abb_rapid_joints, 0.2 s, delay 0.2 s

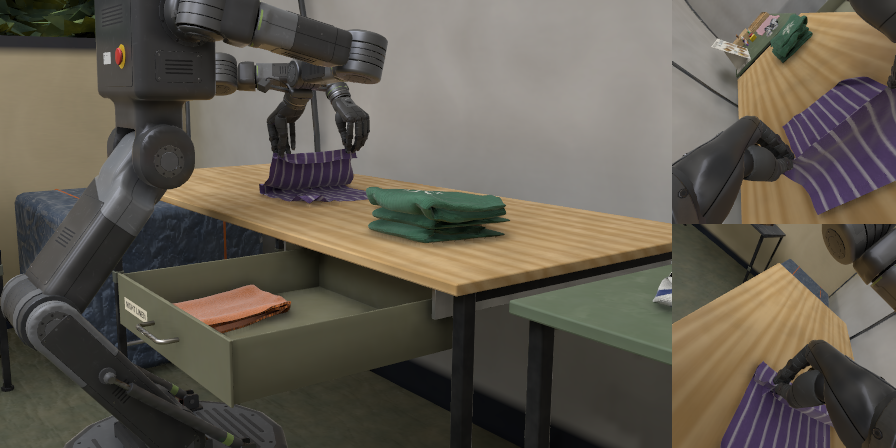R joints 77 14 -93 99 78 -48 -6, 355 124 897, 0 2 -100, 0 100 2, 0, tips 14 41 124, 22 50 126, 7 51 126, -12 47 121, -27 49 109. L joints 69 27 -66 59 99 -73 -68, 569 125 897, 4 0 -100, 0 100 0, 0, tips 14 -41 125, 21 -51 126, 5 -50 126, -13 -47 122, -28 -49 109. Torso joints 323. Base. Camera -574 -1598 1062, 53 83 -18, 84 -54 0
T_ROB_R: MoveAbsJ [76.6,14.1,-93.5,99.0,78.3,-47.6,-5.6], vmax, fine, tool0;
T_ROB_R: g_MoveTo 0.0;
T_ROB_R: Set_thumb [13.5,40.6,124.1];
T_ROB_R: Set_index [21.8,49.8,125.5];
T_ROB_R: Set_middle [7.5,51.4,125.7];
T_ROB_R: Set_ring [-12.4,47.2,121.3];
T_ROB_R: Set_little [-27.1,48.7,109.3];
T_ROB_L: MoveAbsJ [68.8,26.6,-65.5,59.0,98.5,-72.7,-67.6], vmax, fine, tool0;
T_ROB_L: g_MoveTo 0.0;
T_ROB_L: Set_thumb [14.0,-41.2,124.8];
T_ROB_L: Set_index [21.5,-50.7,125.7];
T_ROB_L: Set_middle [4.8,-49.6,126.1];
T_ROB_L: Set_ring [-12.5,-47.3,121.9];
T_ROB_L: Set_little [-27.7,-48.8,109.2];
Set_torso [322.7];
Set_base [0.0,0.0,0.0];

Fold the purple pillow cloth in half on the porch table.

T_ROB_R: MoveAbsJ [74.3,17.7,-95.2,100.3,76.8,-46.4,-7.8], vmax, fine, tool0;
T_ROB_R: Set_thumb [21.5,82.7,98.3];
T_ROB_R: Set_index [18.0,24.2,111.6];
T_ROB_R: Set_middle [4.7,37.7,117.9];
T_ROB_R: Set_ring [-12.4,47.4,121.2];
T_ROB_R: Set_little [-27.5,49.4,109.3];
T_ROB_L: MoveAbsJ [66.9,22.9,-66.1,56.4,96.7,-69.7,-67.9], vmax, fine, tool0;
T_ROB_L: g_MoveTo 0.4;
T_ROB_L: Set_thumb [21.2,-86.0,96.8];
T_ROB_L: Set_index [18.4,-26.3,112.8];
T_ROB_L: Set_middle [5.0,-35.4,118.2];
T_ROB_L: Set_ring [-12.5,-48.1,121.9];
T_ROB_L: Set_little [-27.6,-49.6,109.1];
